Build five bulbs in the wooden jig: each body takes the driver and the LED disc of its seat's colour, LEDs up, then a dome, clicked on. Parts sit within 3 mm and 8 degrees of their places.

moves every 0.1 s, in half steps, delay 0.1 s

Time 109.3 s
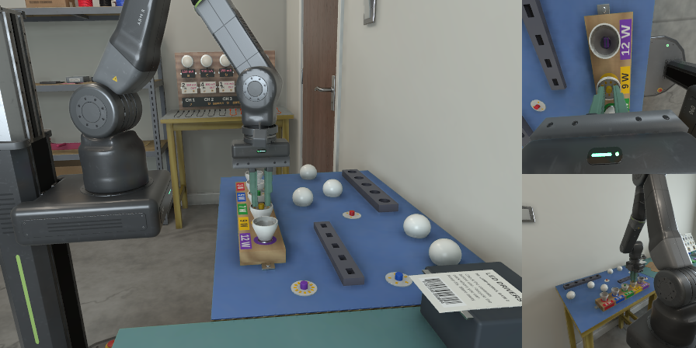C516 R498570430500600500401500489015e461430454

R509456470500500498509
R516476446
R525498426500500500500
R531512415
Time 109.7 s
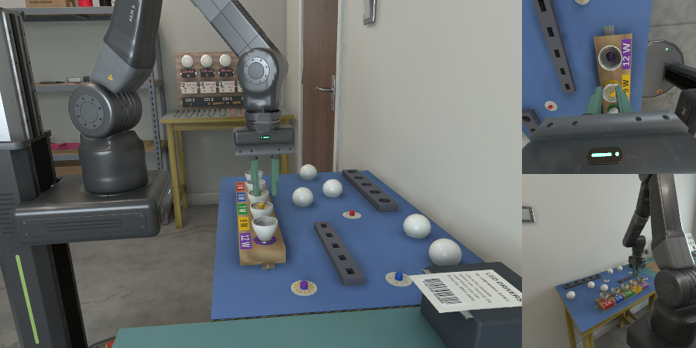C516 R502564419500600500401500489024e460429449

R532516411
R530518409
R530518409
R530518411
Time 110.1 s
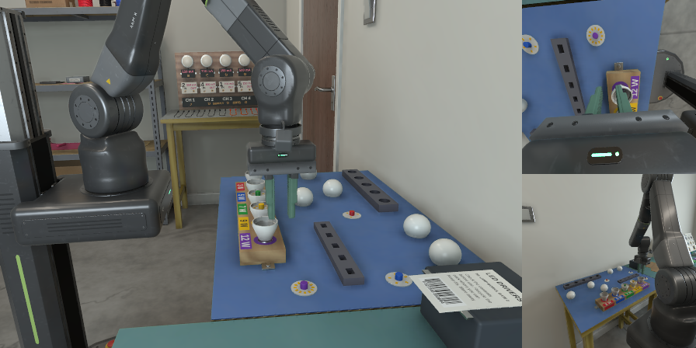C516 R508568401500600501401500489024e466434440

R529518413
R525522426
R518528444
R510530468
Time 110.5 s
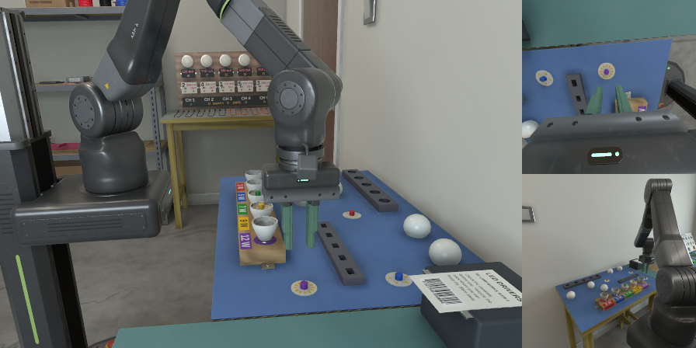C516 R515574382500600501401500489024e474445426

R504528489
R498518500
hold
hold
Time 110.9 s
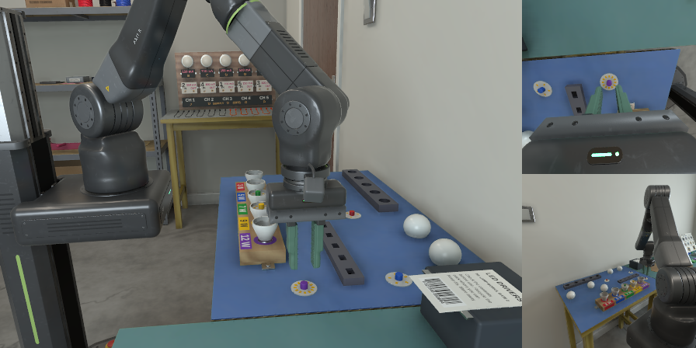C516 R516578380500600500401500489024e476448424

R498498500
R498500500
R498508500
R498520502
R498528502
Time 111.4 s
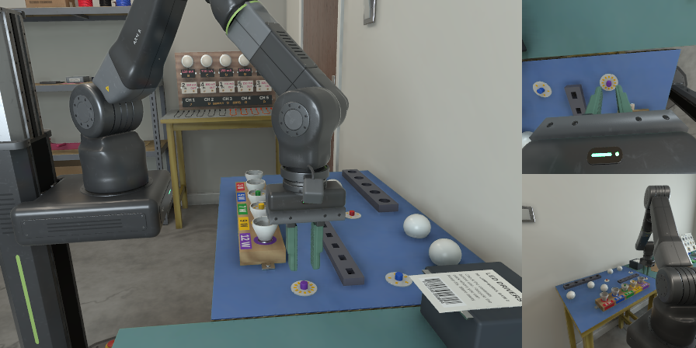C516 R515580380500600500401500489024e477449423

R498532500
R498526500
R498518500
R498508502
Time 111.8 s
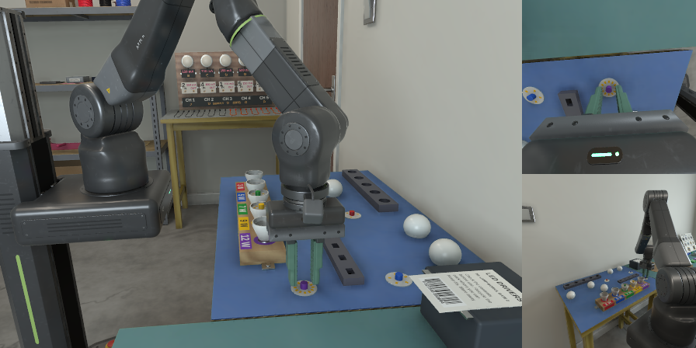C516 R516586380500600500401500489024e480453421

hold
hold
R498498500500500500485
hold
hold
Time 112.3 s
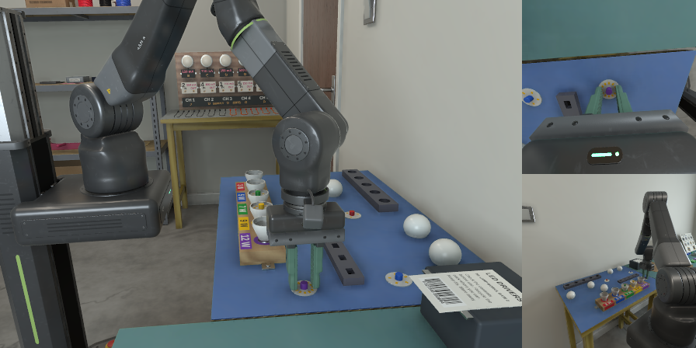C516 R515587380500600500401500489024e480453421

hold
hold
hold
R498494502
R496480503500500500497
